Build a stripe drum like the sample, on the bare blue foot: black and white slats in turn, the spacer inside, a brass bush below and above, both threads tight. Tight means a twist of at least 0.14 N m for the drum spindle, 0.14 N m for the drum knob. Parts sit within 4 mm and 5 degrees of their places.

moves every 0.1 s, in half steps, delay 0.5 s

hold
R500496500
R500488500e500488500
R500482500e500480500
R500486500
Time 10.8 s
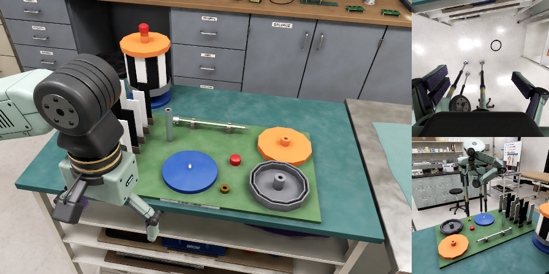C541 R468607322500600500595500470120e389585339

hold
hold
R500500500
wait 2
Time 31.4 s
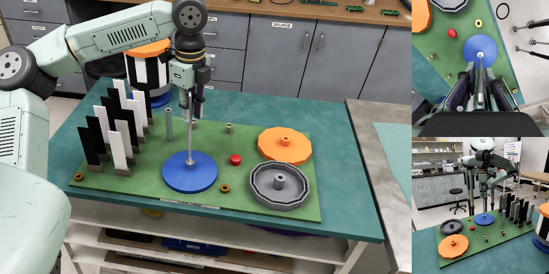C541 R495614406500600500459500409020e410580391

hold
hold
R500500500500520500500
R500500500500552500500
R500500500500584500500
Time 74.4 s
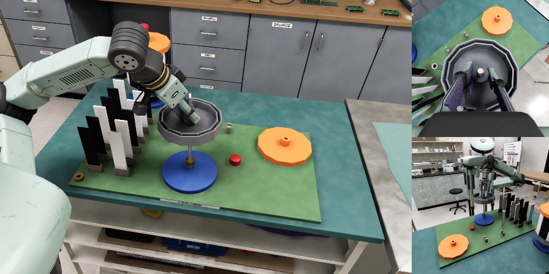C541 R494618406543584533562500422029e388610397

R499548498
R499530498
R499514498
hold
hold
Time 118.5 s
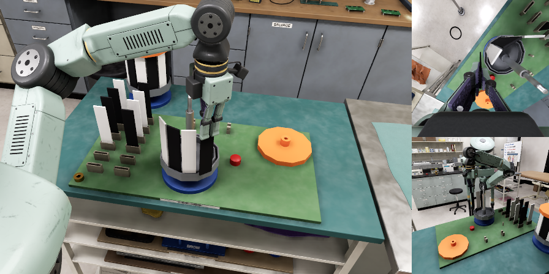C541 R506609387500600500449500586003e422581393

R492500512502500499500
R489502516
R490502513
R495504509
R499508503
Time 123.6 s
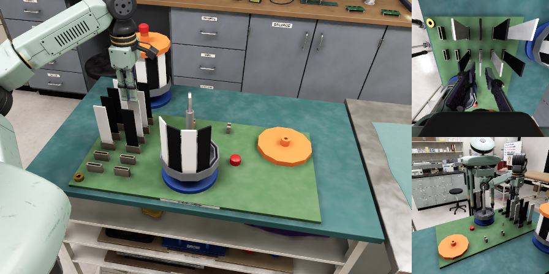C541 R452621438500600499516501599021e385594389

R501540502502500499500
R500534500
R500524500
R500514500
hold
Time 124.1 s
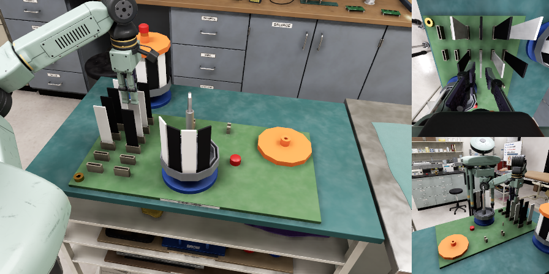C541 R453625438500600500516500599021e383596390

R500502500
hold
R500500500501500502479
hold
R500500500500500500500
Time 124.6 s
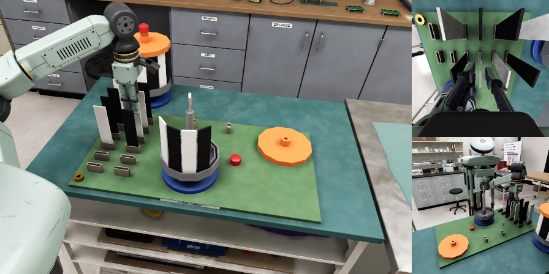C541 R453632438500600500516500599021e382599390

hold
hold
hold
hold
hold
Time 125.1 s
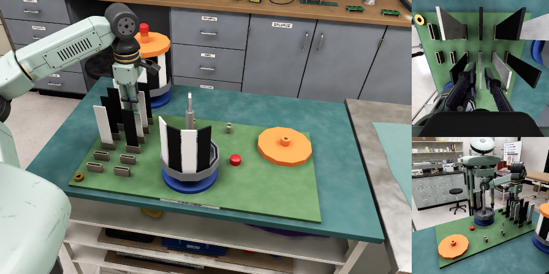C541 R453632438500600501515499599011e382599390

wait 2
R500486500
R500468500
R500442500
R502422499
R509414496500496500500
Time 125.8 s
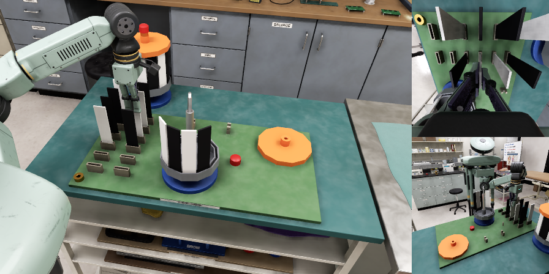C541 R453632438500600501515499599003e382599390

R522422490500492500500
R545442482501482502500
R569460474501472502500
R593480463500464500500
R607494459500460500500
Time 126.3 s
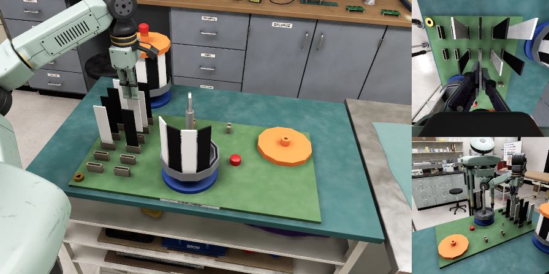C541 R453616438500600500514499599003e387591389

R614500456500456500500
R616500455499454498500
R613500450499450498500e580496513
R605500445499446498500e576504512
R589502434502440499500e561506510
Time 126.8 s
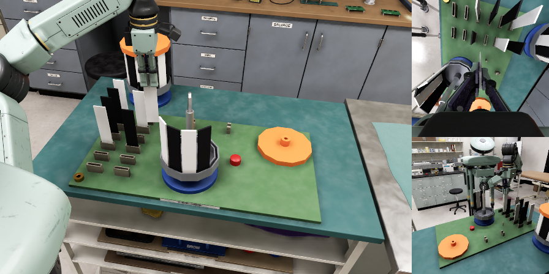C541 R472607430499600501489499599003e401582390

R573502422502432499500e545498502
R546502421499434498500e525502502
R527502427499440498500e510498498
R511502447497456499500e500498500
R502502466498474501500e498500501
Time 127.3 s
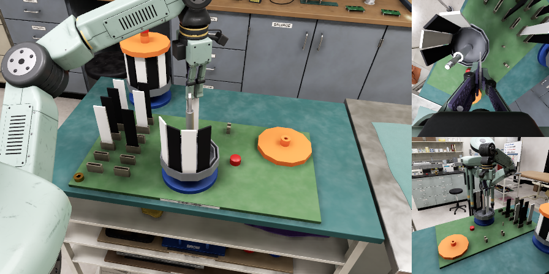C541 R501607416499600500444500583003e421580392

R499502483498488501500e499504503
hold
hold
hold
R504500500
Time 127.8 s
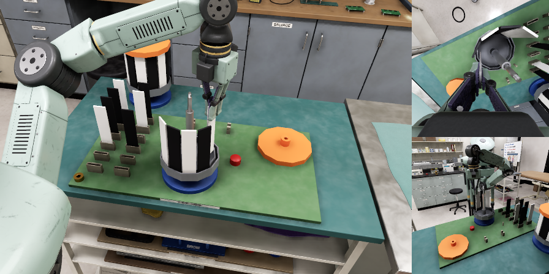C541 R508607400500600500413500550003e424579392

R510500498
R513502494502498499500
R513502494
R507506497
R502510499
R500520500
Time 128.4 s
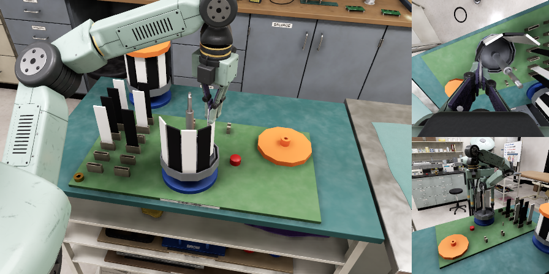C541 R508608399499600499412500548003e425580392

R500528500
R500532500
R500530500
R500522500
R500516500
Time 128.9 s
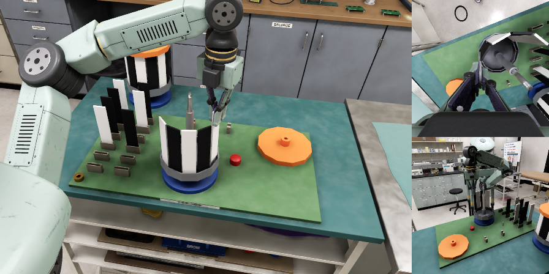C541 R510609398500600500412500548003e426580392

R500508500
hold
hold
hold
R500500500500500500512
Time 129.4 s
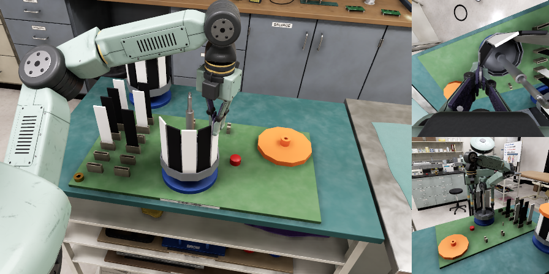C541 R510617398500600500412500548003e424583394

hold
hold
hold
hold
hold
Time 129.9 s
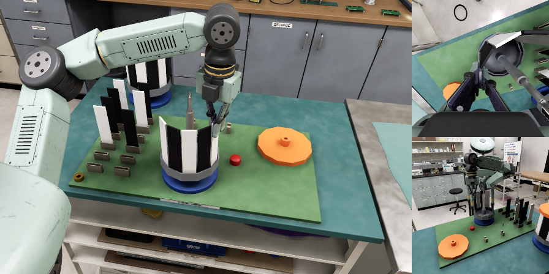C541 R510617398500600500412500548003e424583394

hold
R500488500
R499472503
R495450509
R487440521
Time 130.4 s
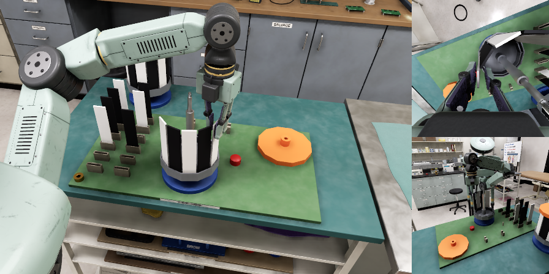C541 R510617398500600500412500548018e424583394

R474448544504500498500
R458466569505502498503
R441486583507508495500
R428502584505518496500
R415516570504534498500
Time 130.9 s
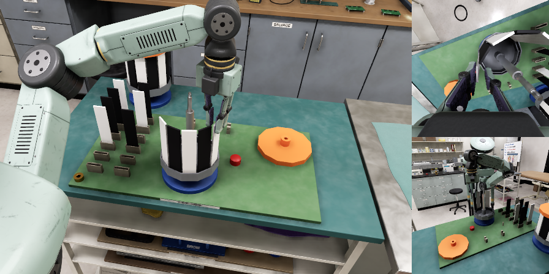C541 R510610399500600500412500548018e425580392

R407524552503550501500
R396534533501568502500
R390540518497582503500e409550501
R385544512498588505500e403534484
R389542510498588505500e407516467
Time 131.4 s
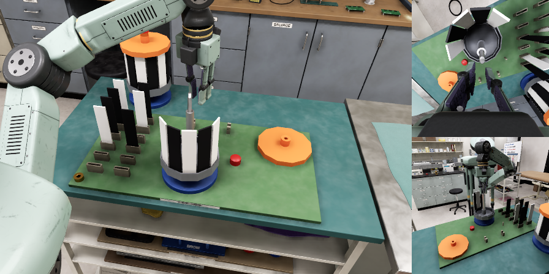C541 R495604418503600504417501556021e413583393

R398538508498578505500e419502459
R416532507498566505500e439510470
R443522505500546504500e460514483
R467514504499528503500e477504488
R486506502499514503500e489494490
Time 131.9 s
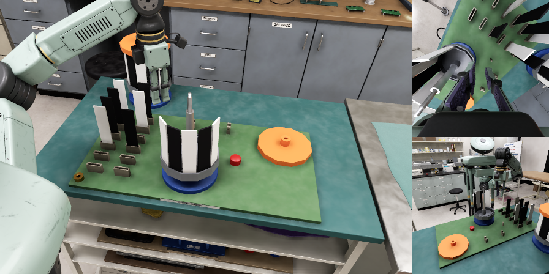C541 R467614425503600501470500595021e388593391

R496502500
R500500500
hold
R500500500
R500506500
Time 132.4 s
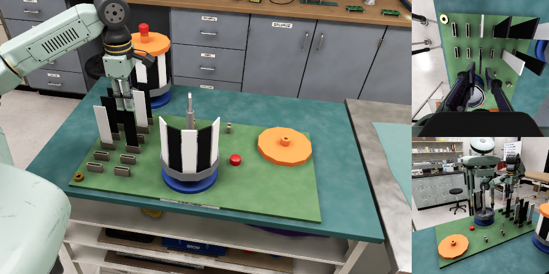C541 R451621426500600500515500599021e378594385

R500514500
R500528500
R503536501502498499500
R503540501
R502534499
R500524500
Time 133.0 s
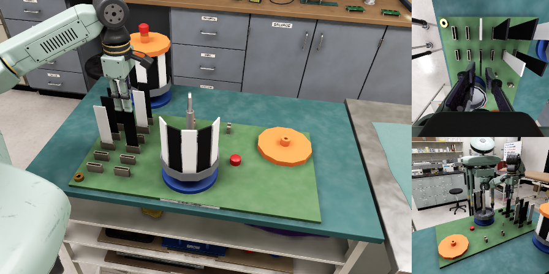C541 R451622426500600500516500599021e378595385

R500514500
R500508500
hold
hold
R500498500500500500479
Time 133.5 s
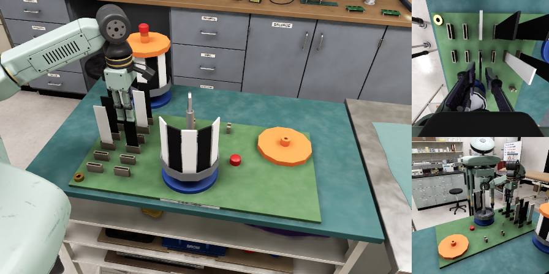C541 R451630426500600500515500599021e376599386

hold
hold
hold
hold
hold
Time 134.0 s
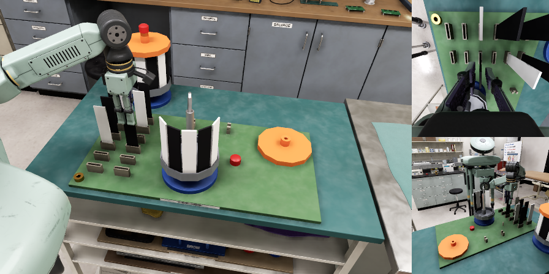C541 R451632426500600500515500599021e375600386

hold
hold
R500488500
R500474500
R500450500
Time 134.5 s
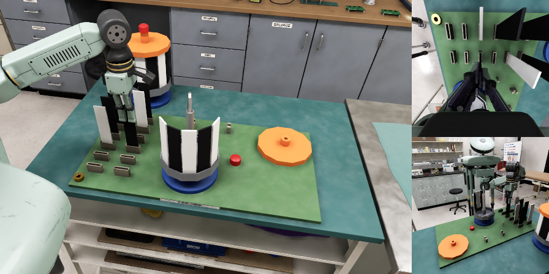C541 R451632426500600500515500599003e375600386

R500430500
R506418499500496500500
R514418498500490500500
R533434496500476500500
R557454495500458500500
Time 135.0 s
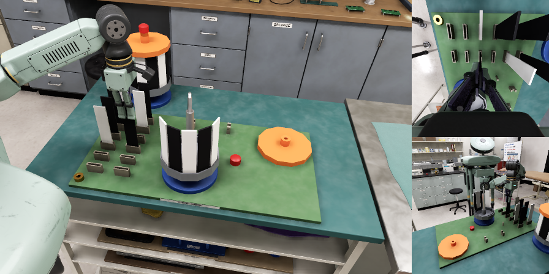C541 R451626426500600500515500599003e377597386

R583474494501440502500
R601490490501426502500
R609498489500418500500e583480520
R613500487501414497500e587500529
R612502481502412499500e588504527
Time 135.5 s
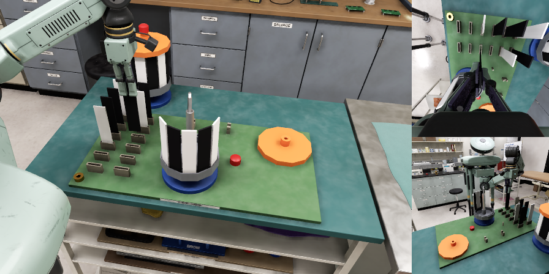C541 R458608426500600500497500600003e387585385

R609502474502410499500e587504523
R602502459502410499500e579504515
R591504449502412499500e568504509
R569504448502426499500e549500502
R552502451499440498500e537506505
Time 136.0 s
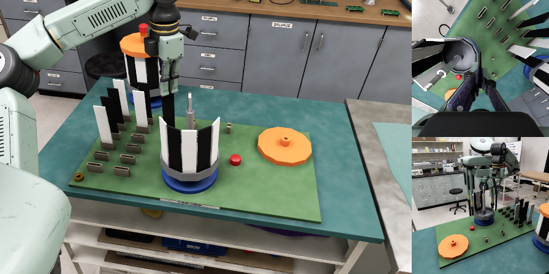C541 R485607423499600500431500573003e409580390

R535502460499458498500e524506505
R520502476499474498500
R508500488
R503500497500496500500
R500500500
